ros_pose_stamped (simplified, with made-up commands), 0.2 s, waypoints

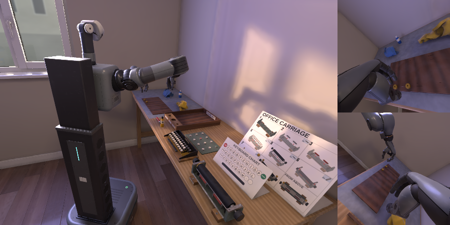R 517 -387 239, 0 -1 -100, 77 64 -1, 27, tips 16 25 123, 25 69 125, 6 69 124, -13 40 67. L 667 -103 141, 0 1 -100, -90 43 1, 27, tips 17 -25 124, 26 -69 124, 6 -69 125, -13 -41 67. Base. Camera -839 -611 630, 90 15 -41, 19 -98 5
right_pose: {position: {x: 0.5173, y: -0.3871, z: 0.2390}, orientation: {x: 0.427, y: 0.904, z: -0.006, w: 0.002}}
right_gripper: {position: 0.0273}
right_thumb: {thumb_x: 0.0165, thumb_y: 0.0248, thumb_z: 0.1234}
right_index: {index_x: 0.0255, index_y: 0.0686, index_z: 0.1247}
right_middle: {middle_x: 0.0056, middle_y: 0.0687, middle_z: 0.1243}
right_ring: {ring_x: -0.0131, ring_y: 0.0402, ring_z: 0.0667}
left_pose: {position: {x: 0.6674, y: -0.1033, z: 0.1412}, orientation: {x: -0.535, y: 0.845, z: 0.007, w: 0.002}}
left_gripper: {position: 0.0270}
left_thumb: {thumb_x: 0.0172, thumb_y: -0.0252, thumb_z: 0.1239}
left_index: {index_x: 0.0255, index_y: -0.0688, index_z: 0.1243}
left_middle: {middle_x: 0.0056, middle_y: -0.0686, middle_z: 0.1246}
left_ring: {ring_x: -0.0131, ring_y: -0.0406, ring_z: 0.0671}
base: {forward: 0.0000, left: 0.0000, turn_left: 0.000}

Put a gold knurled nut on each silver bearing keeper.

right_pose: {position: {x: 0.5169, y: -0.3871, z: 0.2386}, orientation: {x: 0.427, y: 0.904, z: -0.006, w: 0.001}}
right_gripper: {position: 0.0276}
right_thumb: {thumb_x: 0.0164, thumb_y: 0.0246, thumb_z: 0.1234}
right_index: {index_x: 0.0252, index_y: 0.0688, index_z: 0.1247}
right_ring: {ring_x: -0.0133, ring_y: 0.0400, ring_z: 0.0661}
left_pose: {position: {x: 0.6883, y: -0.1188, z: 0.0978}, orientation: {x: -0.519, y: 0.855, z: 0.003, w: 0.007}}
left_gripper: {position: 0.0272}
left_thumb: {thumb_x: 0.0172, thumb_y: -0.0249, thumb_z: 0.1240}
left_index: {index_x: 0.0254, index_y: -0.0689, index_z: 0.1243}
left_middle: {middle_x: 0.0056, middle_y: -0.0681, middle_z: 0.1239}
left_ring: {ring_x: -0.0131, ring_y: -0.0409, ring_z: 0.0669}
